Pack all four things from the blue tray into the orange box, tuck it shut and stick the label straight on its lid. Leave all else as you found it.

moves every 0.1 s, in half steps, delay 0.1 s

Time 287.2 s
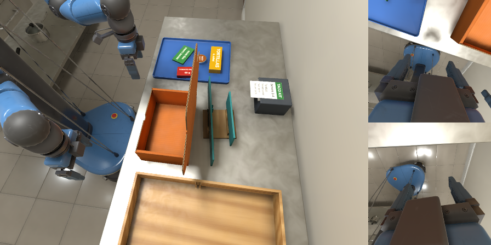C562 R414646289500600500501500400094e353611336 L449635375500600500501500400094e387602419

hold
B502496498
B506487494
B513475489
B519463483
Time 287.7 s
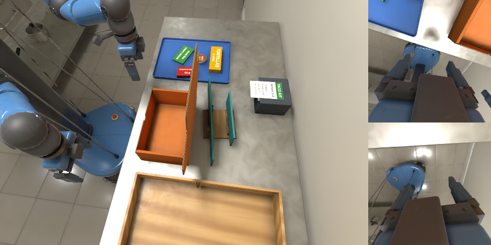C562 R414645286500600499500499400094e354611333 L450635371500600499500499400094e388602416

B523453479
B525447476
B526446476
B525448476
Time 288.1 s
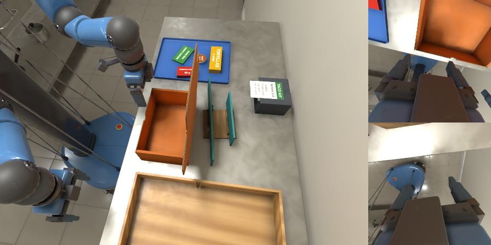C562 R418646258500600500493500400094e360611313 L459636341500600500493500400094e399602394

B522453478
B518461482
R498496506 B514471486
B509483491
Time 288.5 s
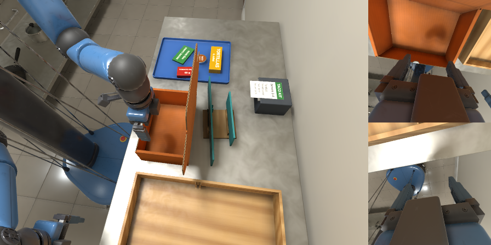C562 R419647233500600500487500401094e365611290 L465636313500600500487500401094e409602368

hold
hold
hold
hold
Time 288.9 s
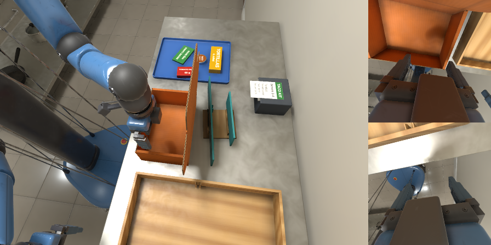C562 R419646231500600500486500401094e366611286 L466635310500600500486500401094e411602363

hold
hold
hold
hold
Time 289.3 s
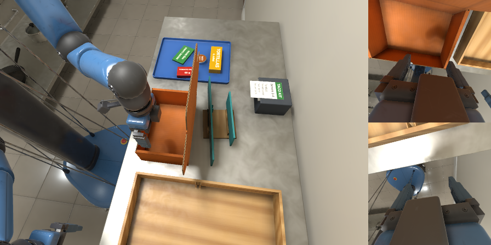C562 R419646230500600500486500401094e366611286 L466636310500600500486500401094e411602363

hold
hold
R517490516502492490460 L508498527494514489488
R539484530507484479460 L518500554489528476500
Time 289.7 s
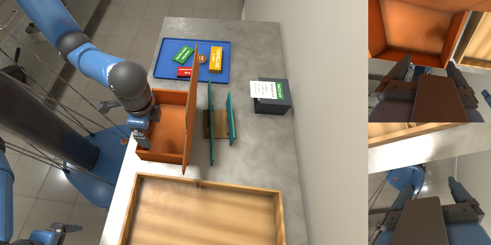C562 R419646231501600500487500401094e366611285 L466635310501600499484499401094e411602363

R561476546509476469460 L525500585495542476500
R578466562511470459500 L529500610506554481500
R587460570512464453500 L530500624512560483500
R590458574512464451460 L529500626514562488500
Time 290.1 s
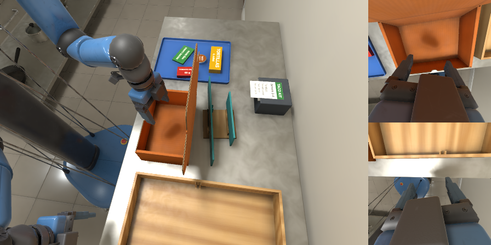C562 R434640242525596510508508401071e364611287 L472635331516599494451503413082e403607375

R592456574514464452468 L528500623515562496500
R590456574514462452500 L528504623515562500500
R588456573514462452500 L528510623513562499500
R587454572514464452500 L526518622509562499500
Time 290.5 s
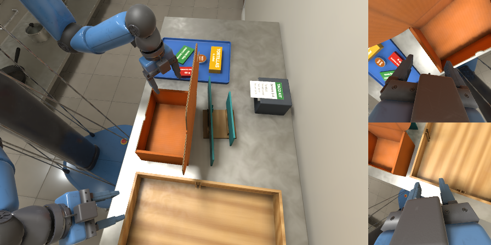C562 R453631258552580529538509408040e363611287 L478636358517598495417512445082e399609384

R575458565513468455500 L524528621507560503500
R558466553509474463500 L525536619508560506500
R538478534506484476500 L526538618510560507500
R520488515505492489500 L524540617511560509500
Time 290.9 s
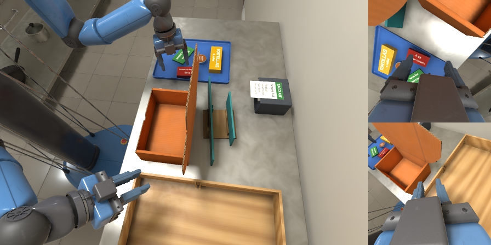C562 R468622271564560548559501419032e366611285 L484642384512599494401512489082e400609390

R507496505 L523542619511560511500
L524540617509558510500
R500500500 L521536607509552508500
L517530588508544506500
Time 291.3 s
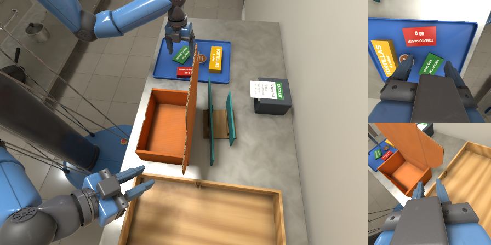C562 R470622272565557550561501421032e367611284 L489651409503600497406504533082e409607395

L511518555505528504500
L506506527504512502500
L501502507502504501500
L500500500
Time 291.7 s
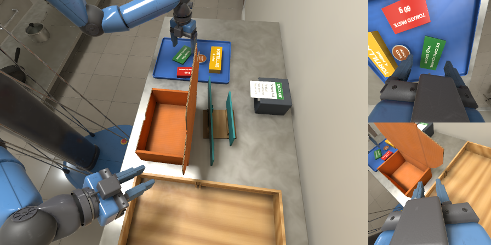C562 R470622272565557550561501421032e367611284 L491655420500600500413500549082e414605399

hold
hold
hold
hold
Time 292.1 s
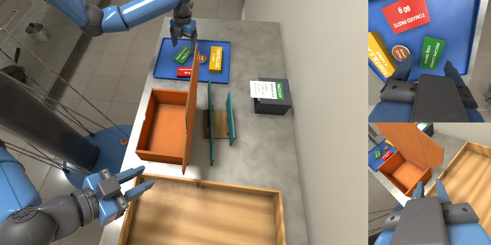C562 R470622272565557550561501421032e367611284 L491655420500600500413500549082e414605399

hold
L501498498
hold
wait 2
L496520500500504500500
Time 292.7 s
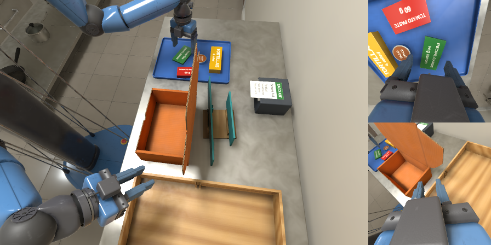C562 R470622272565557550561501420032e367611284 L491655420500600500413500549082e414605399

L492540499502508501500
L494546499
L498542499501502498471
L497526501
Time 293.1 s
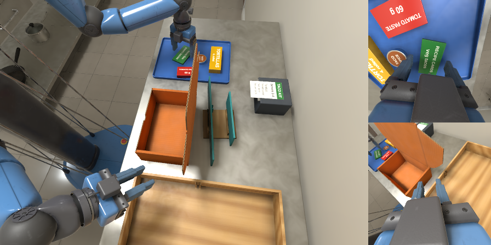C562 R470622272565557550561501420032e367611284 L490662420500600500415499552082e413605399

L497508501500500500500
L500500500
hold
hold
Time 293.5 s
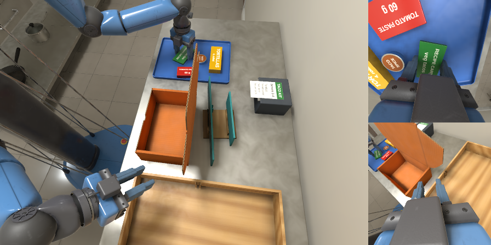C562 R470622272565557550561501421032e367611284 L490665420500600500415500552057e413605399

L500494500
L500472500500500500495
L498450495
L497434466499496497500
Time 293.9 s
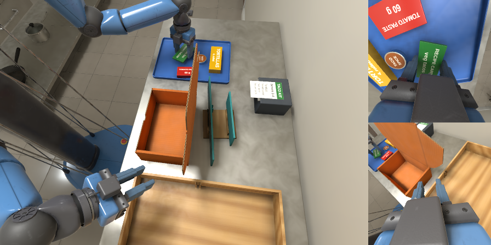C562 R470622272565557550561501421032e367611284 L490659419500600500415500552057e412606399

L495428435498490495500
L495440406497486492500
L493458388497482492500
L492466381497482492500
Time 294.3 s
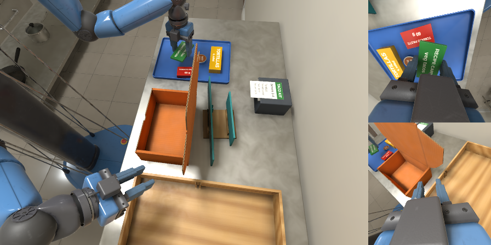C562 R470622272565557550561501420032e367611284 L489647404505600499411505545057e409607395

L492466381495482491500
L492470381494482493500
L490474381495482496500
L487480377496484498500
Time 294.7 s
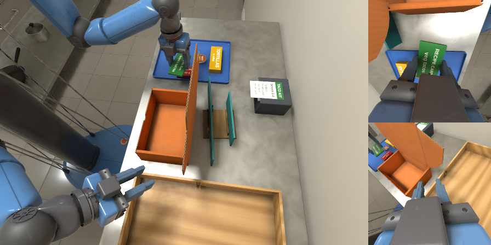C562 R470622272565557550561501420032e367611284 L487640375511599498405511531057e405608387

L487488377496486500500
L487494377497486503500
L487498377498486506500
L486500376498488506500
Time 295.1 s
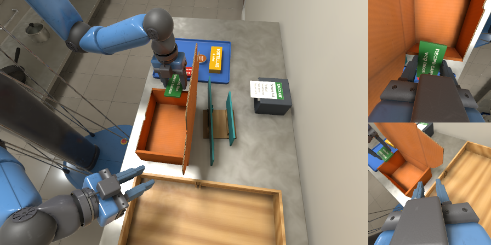C562 R470622272565557550561501420032e367611284 L484638351510599498403510521057e407607382

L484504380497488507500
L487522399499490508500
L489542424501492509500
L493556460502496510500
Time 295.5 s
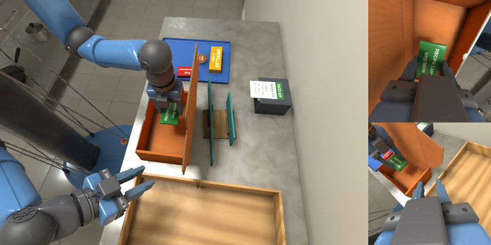C562 R470622272565557550561501420032e367611284 L480643326504600499401504512057e413603370

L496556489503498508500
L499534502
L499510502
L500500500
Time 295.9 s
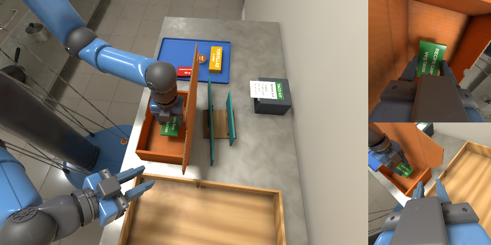C562 R470622272565557550561501420032e367611284 L480651325500600500401500512052e414602369

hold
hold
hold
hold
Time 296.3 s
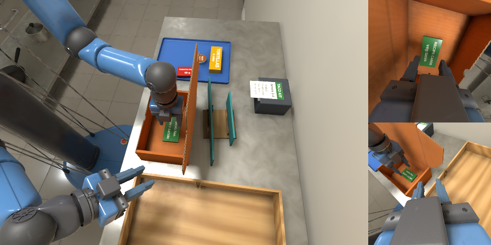C562 R470622272565557550561501420032e367611284 L480651324500600500401500512052e414602369

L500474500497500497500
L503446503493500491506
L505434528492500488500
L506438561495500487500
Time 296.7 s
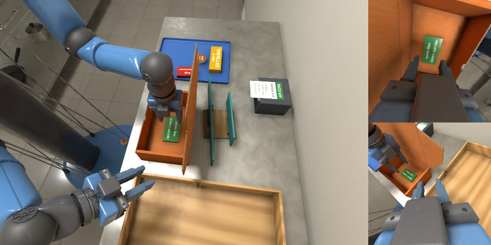C562 R470622272565557550561501421032e367611284 L480643325505600497401505512052e413603370

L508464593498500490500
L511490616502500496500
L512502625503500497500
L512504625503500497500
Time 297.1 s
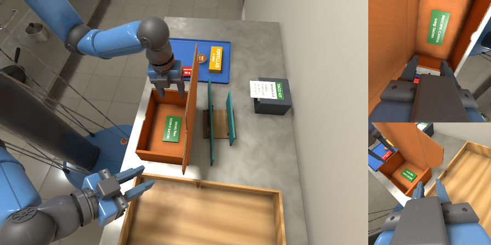C562 R470622272565557550561501421032e367611284 L483637350512599495401512512058e407607381

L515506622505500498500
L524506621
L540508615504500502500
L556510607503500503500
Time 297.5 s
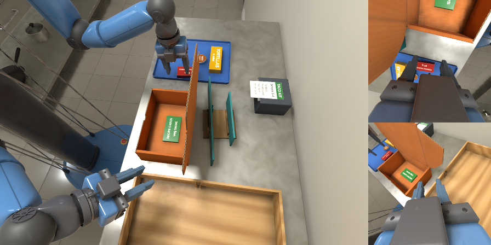C562 R470622272565557550561501421032e367611284 L489638376512599497401512512058e407607388

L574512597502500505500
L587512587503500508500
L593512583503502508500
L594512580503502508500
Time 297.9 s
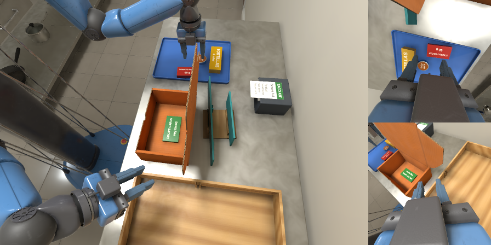C562 R470622272565557550561501420032e367611284 L506641396506600498401507513058e425600393

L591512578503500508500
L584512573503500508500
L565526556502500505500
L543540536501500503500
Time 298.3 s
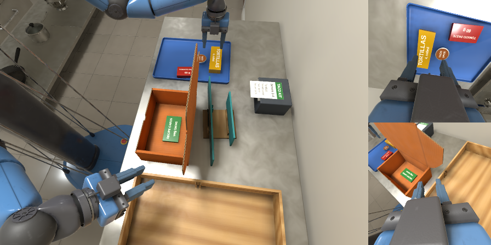C562 R470622272565557550561501420032e367611284 L524645411500600500401500513058e445586400

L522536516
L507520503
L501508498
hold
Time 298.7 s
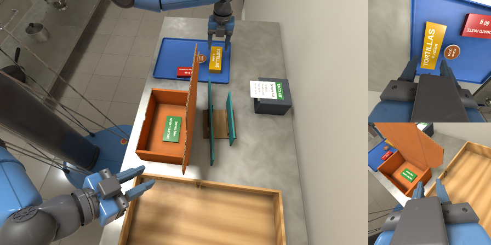C562 R470622272565557550561501420032e367611284 L527650413500600500401500513058e448582401

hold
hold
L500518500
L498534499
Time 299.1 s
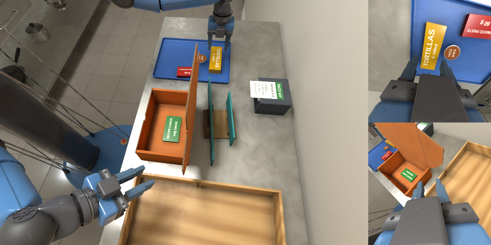C562 R470622272565557550561501421032e367611284 L527651413500600500401500513058e448582401

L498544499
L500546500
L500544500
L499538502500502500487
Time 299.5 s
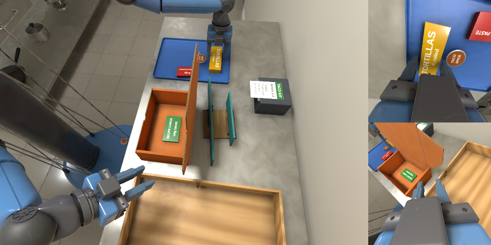C562 R470622272565557550561501420032e367611284 L527661413500600500401500513058e450579401

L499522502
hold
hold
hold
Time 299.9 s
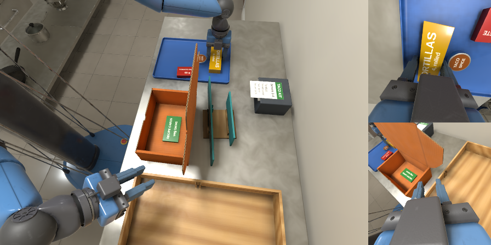C562 R470622272565557550561501421032e367611284 L526665413500600500401500514050e453576402

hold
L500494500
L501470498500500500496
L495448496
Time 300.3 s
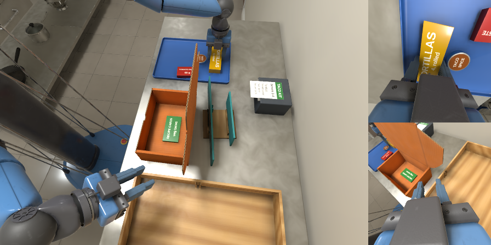C562 R470622272565557550561501421032e367611284 L527662413500600500401500514049e451578402

L477446483499500497500
L459456469500498496500
L451462462500498496500
L440462452500500496500
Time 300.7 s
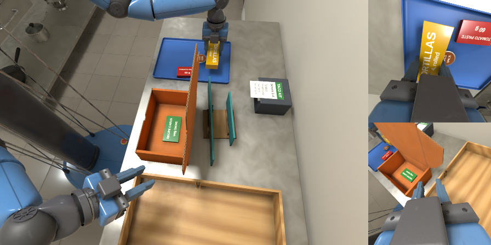C562 R470622272565557550561501421032e367611284 L521653409503600500401503513049e442588399

L425464442499500493500
L412466432499500493500
L406464425499498493500
L409466418499498493500
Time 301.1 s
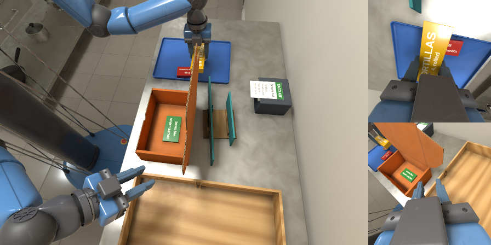C562 R470622272565557550561501421032e367611284 L504645396508600500401508513049e423601393

L415470409498500495500
L431474397497500497500
L451482385496498498500
L468492377495498502500
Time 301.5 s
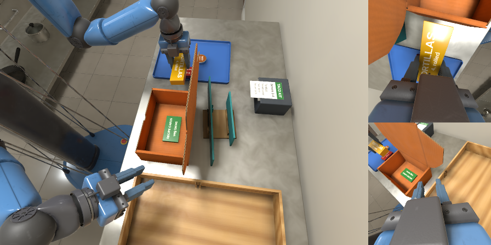C562 R470622272565557550561500421032e367611284 L486638372513599499402513512049e405608387

L479498371
L486498370496500505500
L489498369496500505500
L490510381498500506500
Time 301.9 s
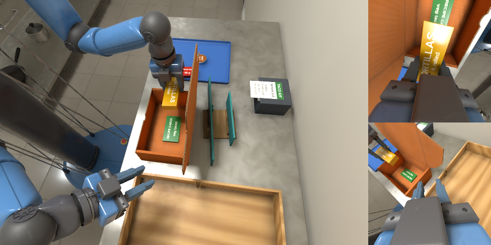C562 R470622272565557550561501420032e367611284 L483638347510599497401511511049e407607381

L490530398501500509500
L491546431502500512500
L496558470505500513500
L498550495504500511500
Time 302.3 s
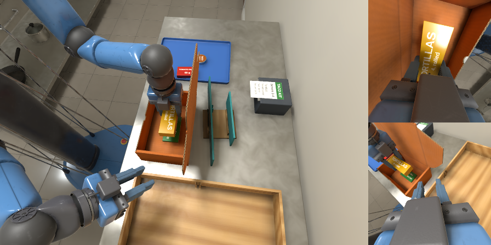C562 R470622272565557550561501420032e367611284 L480647329502600499401502511049e413603371

L499522502
hold
hold
hold
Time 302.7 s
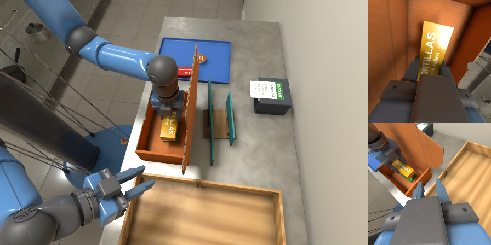C562 R470622272565557550561501421032e367611284 L480650329500600500401500511049e413603371

hold
L500526500500498500500
L500552500
L500558500500498500500
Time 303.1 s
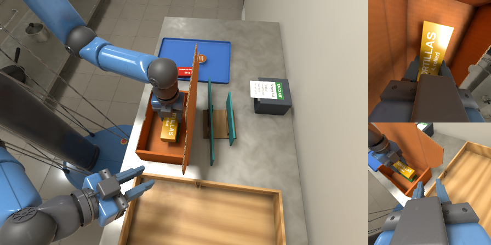C562 R470622272565557550561501420032e367611284 L480654329500600500401500511049e413603371

L500548500501498498515
L500526500
hold
hold
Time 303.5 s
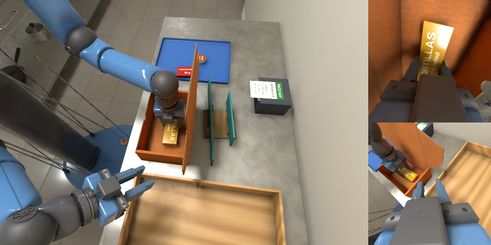C562 R470622272565557550561501420032e367611284 L480663329500600500400500510050e413604372

hold
L498500499
L500496500
L500472500498500499500
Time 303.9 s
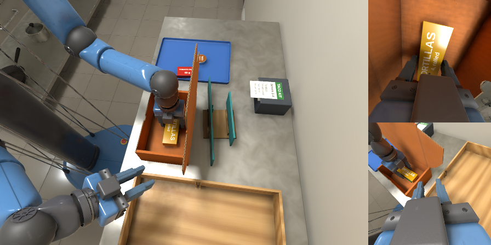C562 R470622272565557550561501421032e367611284 L480662329500600500400500510064e412604372

L503442499497500497500
L501410503496498494500
L503394514495494491460
L507420555495480491460
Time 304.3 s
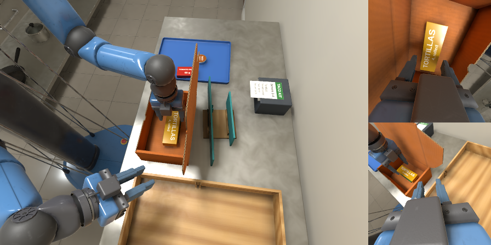C562 R470622272565557550561501421032e367611284 L481647329504600498400504508064e412604372

L510456598496464494460
L513484621496454494460
L515498628495448496473
L518506625496438498500
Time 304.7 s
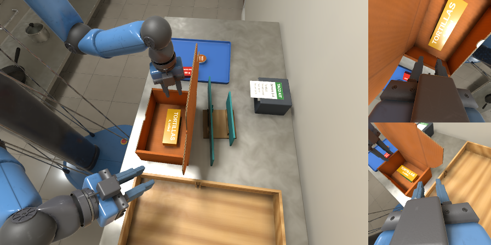C562 R470622272565557550561501421032e367611284 L484639354511599496404510475024e407607382

L520508615497430501500
L522512596498426504500
L521516579499424508500
L521516568499424508500
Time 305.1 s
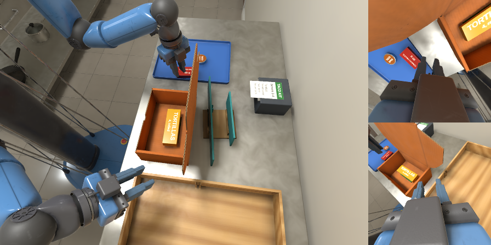C562 R470622272565557550561501421032e367611284 L488641374510599499426507434020e406608386

L521516563499424508500
L520516559498424510500
L520518554498428510500
L515532541498446506500
